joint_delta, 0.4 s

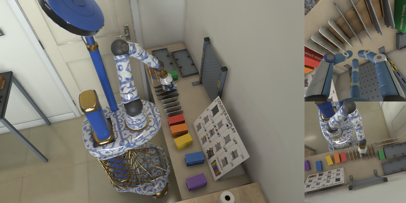R joints -96 29 -60 135 36 19 -13, 369 212 945, 32 -3 -95, 88 39 28, 16, tips 0 -16 147, 14 8 147, -14 8 147. Torso joints 577. Base. Camera 7 -838 2217, 12 60 -79, 95 -29 -8

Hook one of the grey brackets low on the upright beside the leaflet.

R621544713517584371458501t500500501i500500500m500500501 B500500500
